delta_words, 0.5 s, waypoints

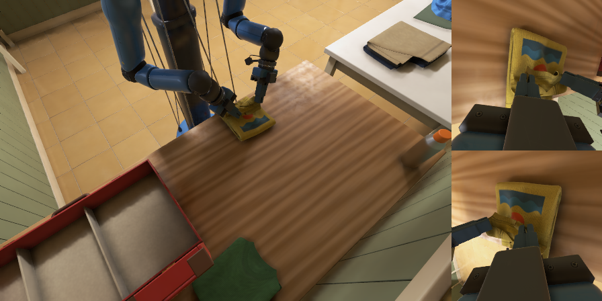R 9 701 590, 52 85 11, -57 44 -69, 4. L 102 700 661, -19 85 -50, -77 -44 -45, 3. Base. Camera 1574, -4 86 52, 100 5 0

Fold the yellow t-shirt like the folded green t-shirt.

R right 25 up 42 near 35 tipnear 4 ccw 16 tipright 8 close 3 L right 28 up 42 near 31 tipnear 8 cw 17 tipright 3 close 1 B500500500
